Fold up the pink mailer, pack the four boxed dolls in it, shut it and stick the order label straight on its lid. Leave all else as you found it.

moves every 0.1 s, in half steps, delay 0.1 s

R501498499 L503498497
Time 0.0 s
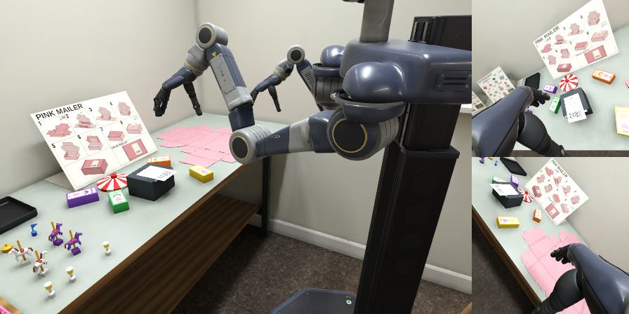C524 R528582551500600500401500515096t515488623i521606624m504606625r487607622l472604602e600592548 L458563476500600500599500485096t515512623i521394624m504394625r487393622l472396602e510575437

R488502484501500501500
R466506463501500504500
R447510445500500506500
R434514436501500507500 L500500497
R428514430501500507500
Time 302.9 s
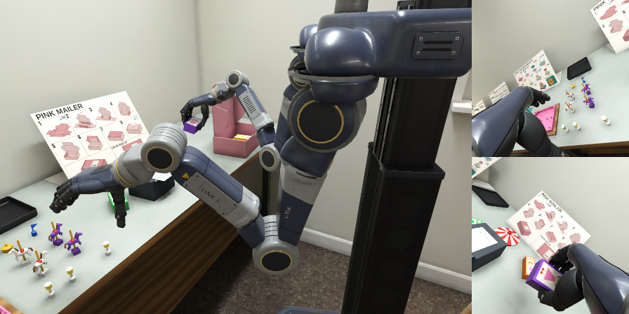C524 R461590530469595505407469518041t515519624i520575625m504575625r488575622l472574609e534605484 L427589382467594506593534484096t515512623i521396625m504394625r487393622l472396602e519606375

R620526513498508489500
R624528514496508487500
R627528517496508487500
R625526527496508487500
R612522552495510486500
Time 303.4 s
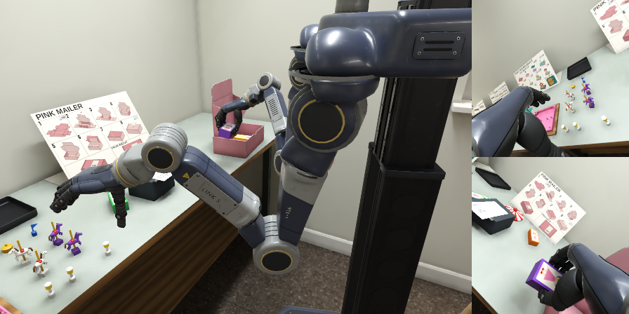C524 R495598534479598505406479526041t515519624i520575625m504575625r488575622l472574609e545608477 L427589382467594506593534484096t515512623i521396625m504394625r487393622l472396602e519606376

R596516578495510486500
R573508601495508486500
R550504614495508486500
R504506605498510486500m501496499r499497499
R461510585498510486500
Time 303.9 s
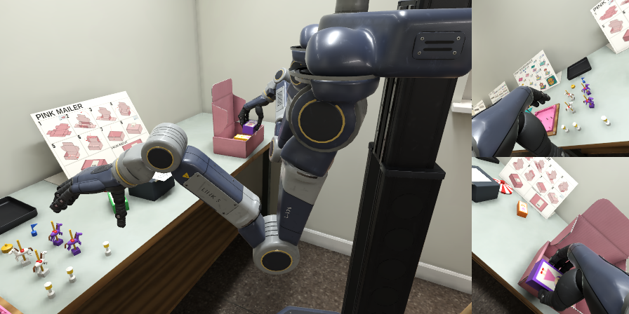C524 R515602559492600501407492535041t515519624i520575625m504575625r488575622l472574609e541603493 L427589382467594506593534484096t515512623i521396625m504394625r487393622l472396602e519606376

R434512552499508487500
R432512527500506492500
R456506508
hold
hold
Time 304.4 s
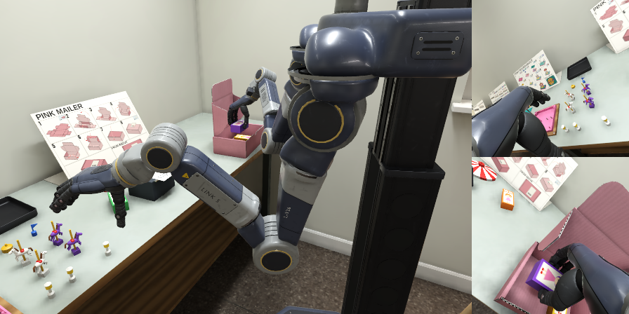C524 R502605569500600499408500540041t515519624i520575625m505575625r487575621l472574609e535598502 L427589382467594506593534484096t515512623i521396625m504394625r487393622l472396602e519606376

hold
hold
hold
hold
R500498497
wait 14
R497520500
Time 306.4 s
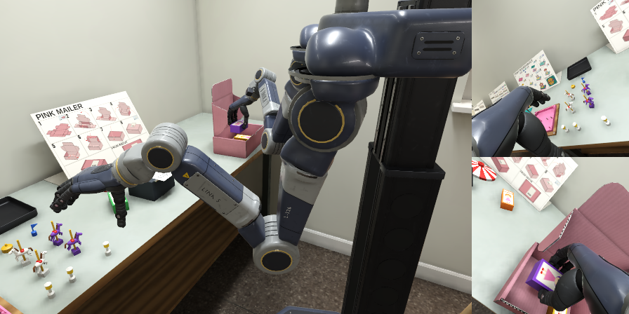C524 R502605569500600500409500540041t515519624i520575625m505575625r487575621l472574609e535599501 L427589382467594506593534484096t515512623i521396625m504394625r487393622l472396602e519606376

R494544503
R491564502
R491572502t499516496m500496499r501497499
R491568502
R493560501
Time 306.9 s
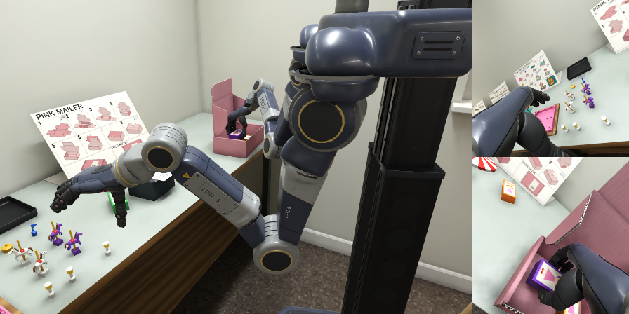C524 R500618570500600500409500540041t515519624i520575625m505575625r487575621l472574609e537601496 L427589382467594506593534484096t515512623i521396625m504394625r487393622l472396602e519606376

R494546500
R497532500t499512498i500493499m500497499r500498500
R500516500t500504500i500498500m500499500r500499500
R501504499t500499500i500501500m500501500r500501500l500501500
Rt500498500i500502500m500502500r500502500l500503500
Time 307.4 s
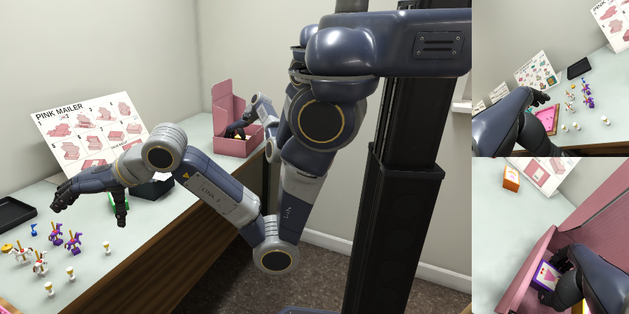C524 R498630571500600500408500540042t515518624i521575626m504575625r488575621l472574609e538603493 L427589382467594506593534484096t515512623i521396625m504394625r487393622l472396602e519606376

Rt500498500i500503500m500504500r500504500l500504500
Rt500497500i500504500m500504500r500504500l500505500
Rt500492500i500508500m500507500r500508500l500510500
Rt500493500m500506500
hold
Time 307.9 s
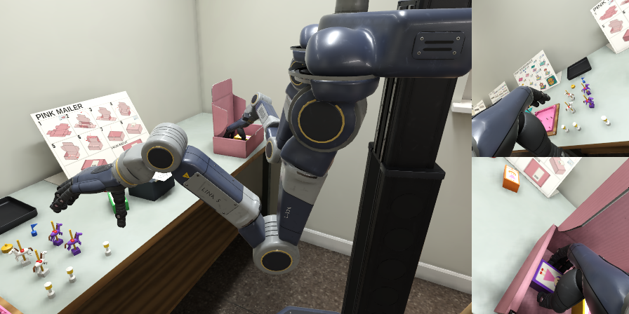C524 R498630571500600500409500540056t515511624i521583626m504582625r488583621l472585610e539603493 L427589382467594506593534484096t515512623i521396625m504394625r487393622l472396602e519606376

Rr500502500
hold
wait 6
R504470496
R509438495
R513410494
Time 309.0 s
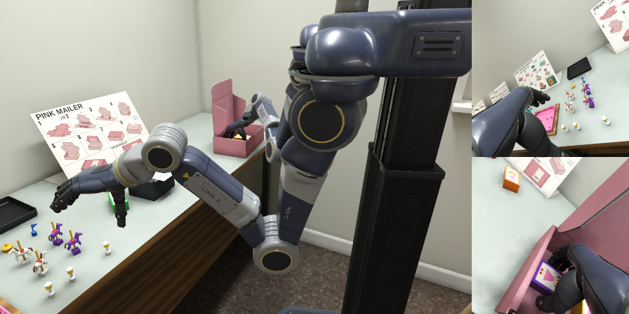C524 R499628571500600500408500540062t515508624i521585626m504585625r488586621l472587609e538603493 L427589382467594506593534484096t515512623i521396625m504394625r487393622l472396602e519606376

R522398491500500503500t500498500i500502500m500503500r500502500l500502500
R549408485502496514500
R575428475506490527500t500496500i500504500m500504500r500504500l500503499
R577454448507484534500t500494500i500506500m500505500r500506500l500505498
R559476422507480531500t500496500i500504500m500503500r500504500l500504499
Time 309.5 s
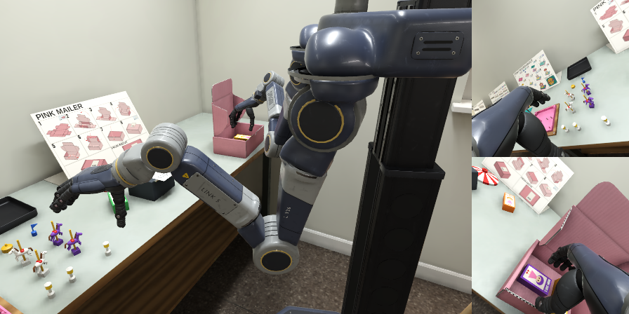C524 R510603566485599504408485536068t515505624i521588626m504589625r488589621l473589609e540602496 L427589382467594506593534484096t515512623i521396625m504394625r487393622l472396602e519606376

R514490400508480520500t500493500i500507500m500507500r500507500l500507497
R471498388504482507500t500496500i500504500m500504500r500504500
R435502394501480499500t500492500i500508500m500508500r500508500l500507497
R412504412502480496500t500496500i500504500m500504500r500504500l500504499
R393508446502480493500t500494499i500506499m500507500r500506500l499505498
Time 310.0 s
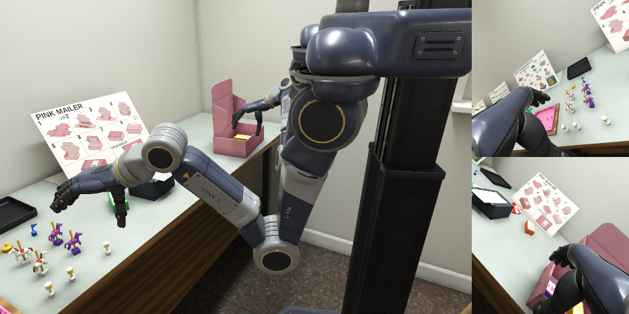C524 R507601542474596505406473519085t515497624i521598626m504596625r488597621l473597606e545607480 L427589381467594506593534484096t515512623i521396625m504394625r487393622l472396602e519606376

R381512476501480489500t500496499r500504500
R374512493501482489500t500494499i500505499m500506500r500506500l500504498
R373512497501484489500t500497500i500502500m500502500r500502500l500502499
R373510497501482489500t500496499i500504499m500504499r500504499l500504498
R374510496501482489500t500498499i500502499l500502499
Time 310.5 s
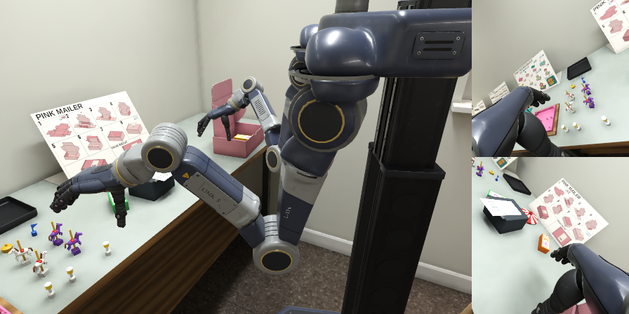C524 R475604535483599502401483502096t515488623i521605624m504605625r488606622l472604603e537605484 L427589382467594506593534484096t515512623i521396625m504394625r487393622l472396602e519606376

R373510497502484490500t500495497i500505497m500506497r500506498l500504497
R373510497502484490500t500497498i500504497m500503498r500504499l500504497
R380510496502484490500t500495497i500510495m500505497r500505497l500504497
R388510496500484492500t500500501i500503498m500500501r500499500l499504497
R405508497502488493500t500495498i501510495m500504499r500503498l500504497
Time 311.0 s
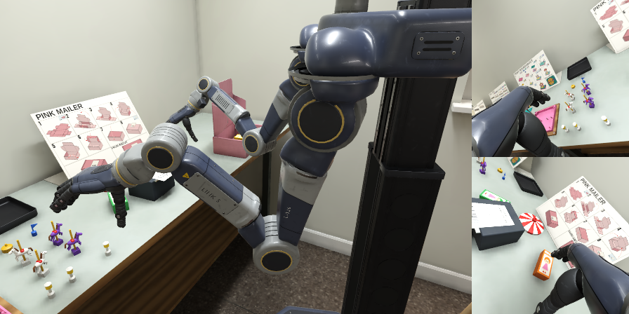C524 R440608534495600500401495486096t515483620i521607624m504611622r487612619l473606601e518594496 L427589382467594506593534484096t515512623i521396625m504394625r487393622l472396602e519606375

R426504499502490496500m500503499
R459500500501494499500r500503498
Rt501500499l499504497
Ri500505497
R503498500t500501500
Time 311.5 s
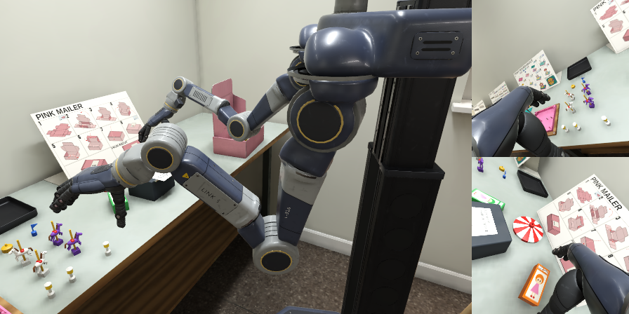C524 R424609534500600500402500478096t515479618i521613621m504615621r487615617l473607600e508583501 L427589382467594506593534484096t515512623i521396625m504394625r487393622l472396602e519606375

hold
Rl499504497
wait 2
Rl499504497
hold
Rl499503498
hold
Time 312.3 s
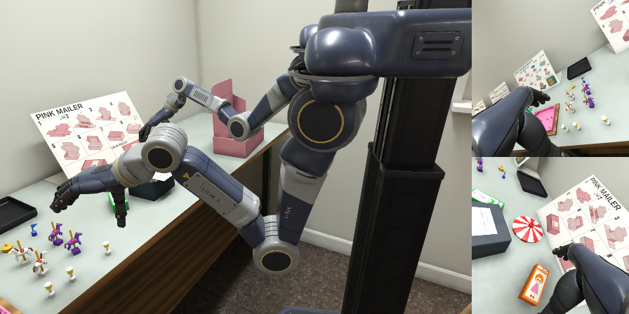C524 R424609534500600500402500478096t515480618i521614621m504615621r487615617l472611598e508583500 L427589382467594506593534484096t515512623i521396625m504394625r487393622l472396602e519606375

hold
hold
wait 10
R496526498
R489554499t500503502i500497501m500496502r500497502l500496503
R487572498t500504502i500495502m500497501
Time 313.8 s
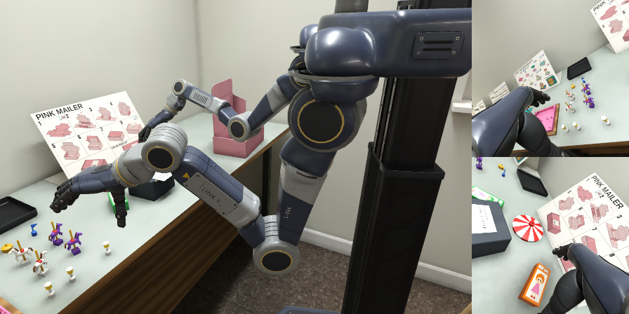C524 R423613534500600500402500478096t515480619i521613621m504615621r487615617l472612597e508584500 L427589382467594506593534484096t515512623i521396625m504394625r487393622l472396602e519606375

R489574497500502500500i500496502m500496502l500498501
R492566497i500499500m500499500r500496502l500497502
R494548497t500507502i500497501m500497501
R499524499t500502501i500501499m500499500
Rt500504501i500499500m500497501r500495501l500497502
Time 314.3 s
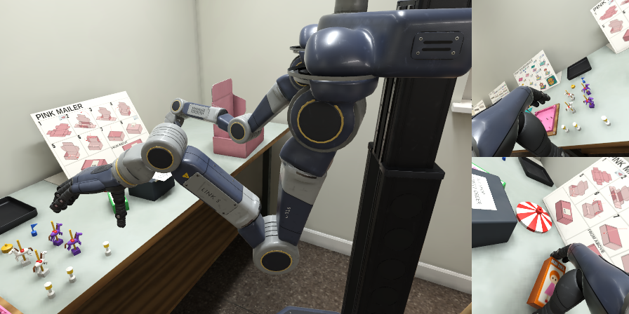C524 R420630534500600500402500479096t515487622i521603625m504610623r488609620l472607600e508585499 L427589382467594506593534484096t515512623i521396625m504394625r487393622l472396602e519606375

Rt500504501i500501500m500497501r500500501l500499500
Rt500505502i500498501m500497501r500494501l500495503
Rt500505502i500498501m500498501
R501494499t500505501i500495501r500494500
R501478499t500507501i500495501m500498500l500498501
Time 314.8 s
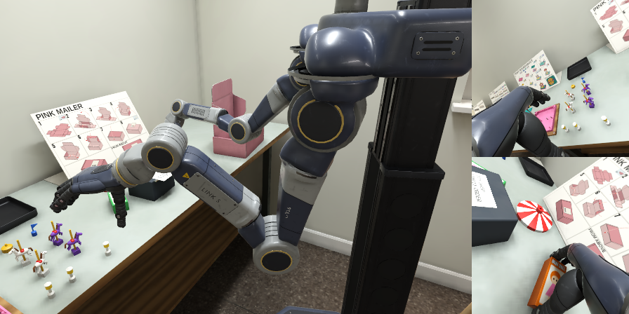C524 R420631534500600500402500479096t515490623i521601626m504606624r488602621l472602604e508585499 L427589382467594506593534484096t515512623i521396625m504394625r487393622l472396602e519606375

R501458499t501510502i500494501m500497501r500498500l500498501
R501442499t501517504i500489500m500491501r500493500l500494503
R503438497t501518504i500488500
R503460497t501518504i500488500m500493500r500495500l500495502
R501486499
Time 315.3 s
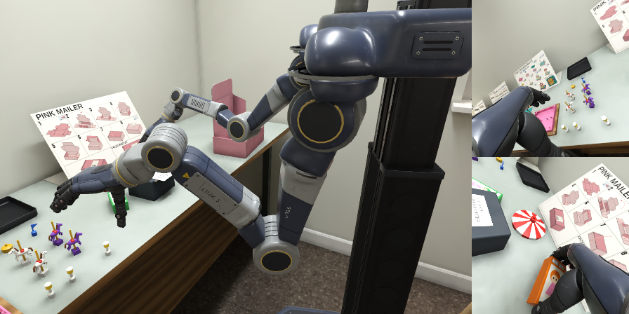C524 R420618534500600500402500479089t515493624i521597625m504598625r488597621l472595607e507584500 L427589382467594506593534484096t515512623i521396625m504394625r487393622l472396602e519606375

Rt499517503i500488501
hold
hold
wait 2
R504498499
hold
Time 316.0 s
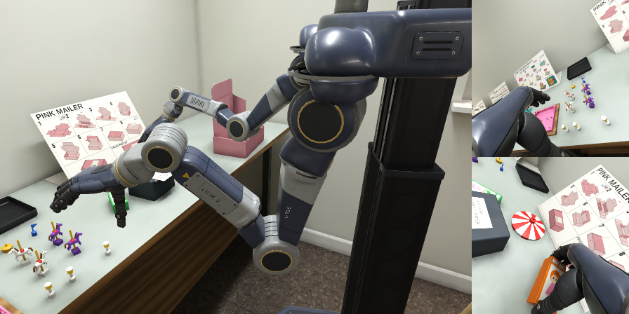C524 R420618534500600500402500479089t515493625i521596625m504598625r488597621l472594607e507583500 L427589382467594506593534484096t515512623i521396625m504394625r487393622l472396602e519606375

hold
Rt499516502r500495501
hold
hold
hold
R501468499
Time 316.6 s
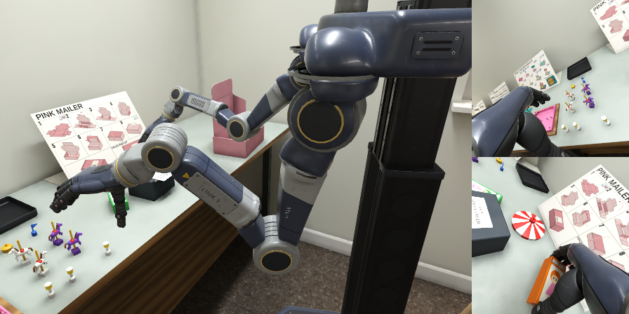C524 R421618534500600500402500479088t515493624i521596625m504597625r488597621l472594607e507583500 L427589382467594506593534484096t515512623i521396625m504394625r487393622l472396602e519606375

R507440499
R537430499501504504500
R572442499498508507500
R606464501498512510500
R626484501499514511500
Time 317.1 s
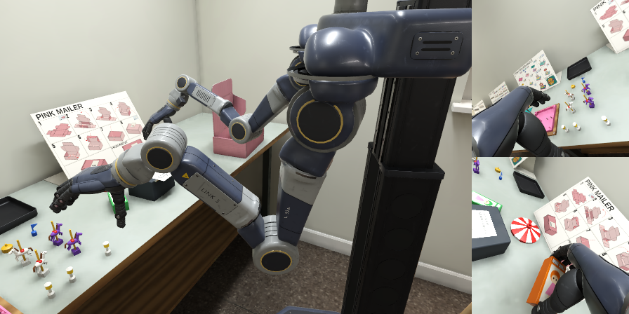C524 R431604534496600500402496483088t515493624i521596625m504597625r488597621l472594607e514590498 L427589382467594506593534484096t515512623i521396625m504394625r487393622l472396602e519606375

R633494500498516510500t498515503r500496501
R633494500498516510500
R634496502498516510500
R636496501499516511500t500516503i499489501r501497500
R635496499499514511500
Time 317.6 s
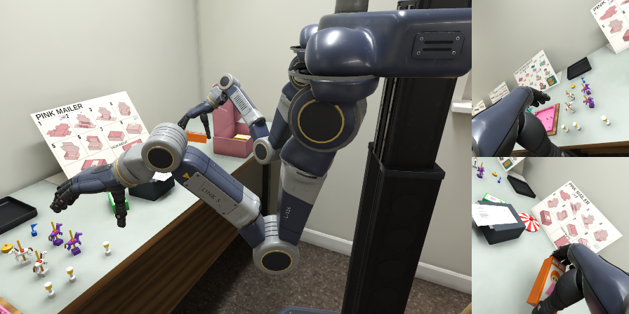C524 R463602535486599501401486497090t514492624i521596625m504597625r488597622l472594607e531602489 L427589382467594506593534484096t515512623i521396625m504394625r487393622l472396602e519606375

R634494502498514510500
R633494506498516510500
R630496514498516510500
R616498543497516508500
R599498575497518506500
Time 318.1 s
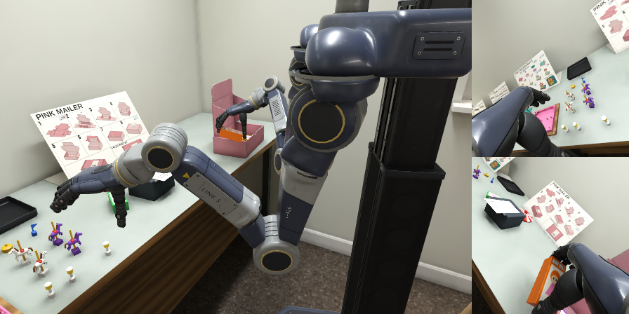C524 R498601536475597504404475511090t514492624i521596625m504597625r488597621l472594607e545608478 L427589382467594506593534484096t515512623i521396625m504394625r487393622l472396602e519606376

R576500601496518501500
R554502616494516497500
R528504623495516491500
R507506623495516483500
R486508618494516476500
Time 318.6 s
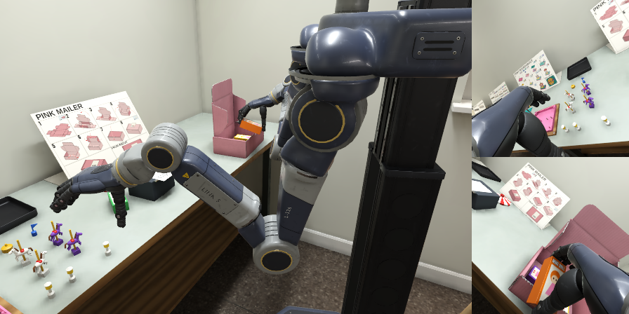C524 R516602564475597504407475528090t514492624i521596625m504597625r488597621l472594607e541602497 L427589382467594506593534484096t515512623i521396625m504394625r487393622l472396602e519606376

R471510611496516471500t501516503m500498501r500497501
R468508592497512473500
R474506570498510477500
R486502538
hold
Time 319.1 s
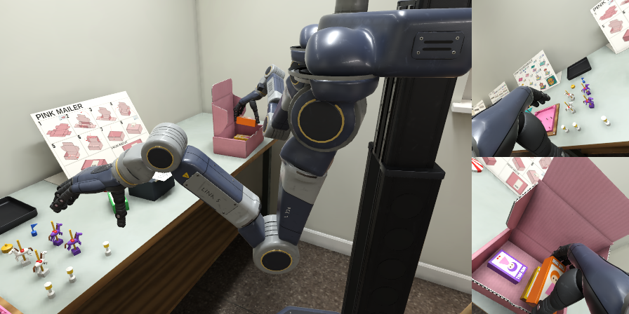C524 R512604591498600499408499540090t515492624i521596625m504598626r488597622l472594607e537589517 L427589382467594506593534484096t515512623i521396625m504394625r487393622l472396602e519606375

R499498499
hold
Ri500487502r500498500
hold
hold
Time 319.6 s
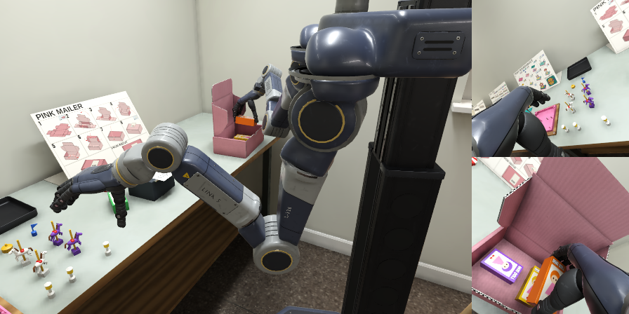C524 R511605592500600500408500540090t515493624i521596625m504598626r488597622l472594607e537588517 L427589382467594506593534484096t515512623i521396625m504394625r487393622l472396602e519606375

R500498500
hold
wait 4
R502498496
hold
hold
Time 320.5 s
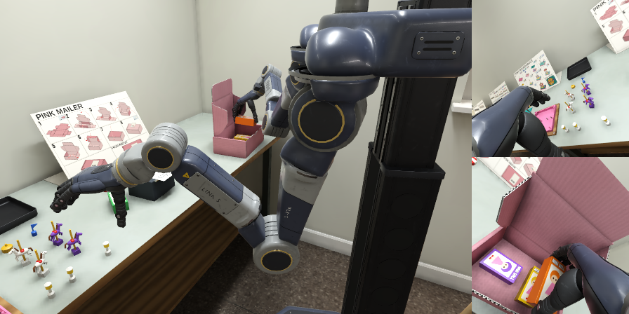C524 R511605593500600500409500540089t515493624i521596626m504598626r488597622l472594607e537588517 L427589382467594506593534484096t515512623i521396625m504394625r487393622l472396602e519606375

R501498499
hold
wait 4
R499520499
R496546501
R493560501
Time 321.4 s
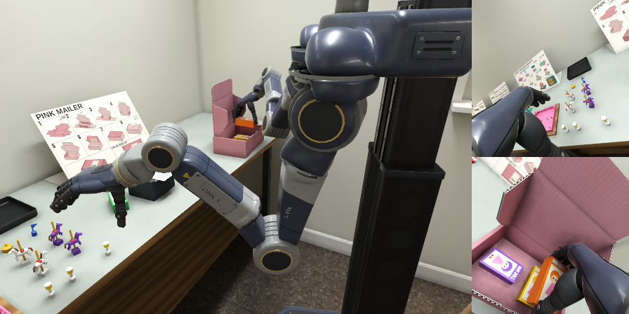C524 R510608593500600500409500540089t515493624i521596626m504598626r488597622l472594607e537588517 L427589382467594506593534484096t515512623i521396625m504394625r487393622l472396602e519606375

R494558503
R496548501
R497536500t499511502i499490501
R499518499t500504501i500497501m500499500r500499500
Rt500499500i500501500m500501500r500501500l500501500
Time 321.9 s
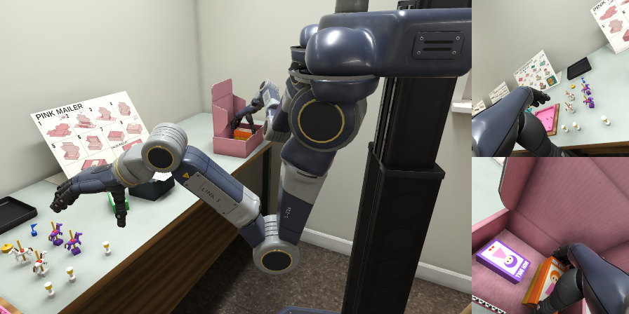C524 R508621594500600500408500540090t515492624i521596626m504597626r488597622l472594607e537591513 L427589382467594506593534484096t515512623i521396625m504394625r487393622l472396602e519606375

Rt500499500i500503500m500503500r500503500
Rt500499500i500503500m500504500r500504500l500502499
Rt500498499i500503500m500505500r500504500l500504498
Rt500497499i500505499m500505500r500506500l500508496
Rt500498499i500505498m500504499r500505500l500507496
